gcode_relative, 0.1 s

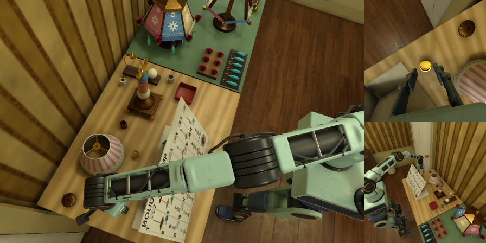R 606 335 65, 0 -1 -100, 97 -26 0, 52. Base. Camera 457 373 929, 3 -43 -90, -95 -30 11

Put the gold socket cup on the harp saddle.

G91 G1 X0.8 Y0.4 Z-7.6
